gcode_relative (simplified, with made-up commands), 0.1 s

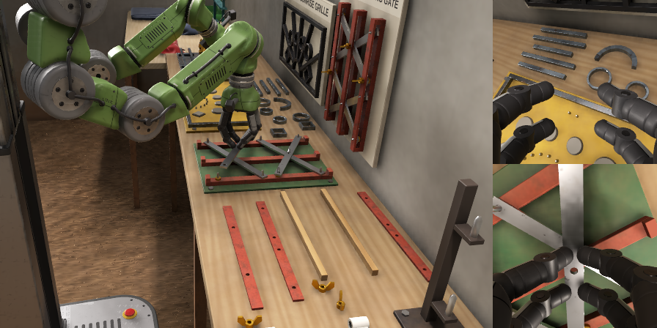R 447 -31 927, 0 0 -100, -84 54 0, 2, tips 19 -9 145, 18 10 146, -18 10 146, -18 -11 146. L 532 362 1040, 62 45 -64, 32 -89 -31, 36, tips 18 26 147, 18 -26 147, -18 -26 147, -18 26 146. Base. Camera 131 -1098 1447, 27 84 -46, 96 -28 5

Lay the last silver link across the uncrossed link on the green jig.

T1 G91 G1 X-1.4 Y3.2 Z-2.6 A0.0 B0.0 C0.0 S0.0
T2 G91 G1 X0.0 Y0.0 Z0.0 A0.0 B0.0 C0.0 S36.0
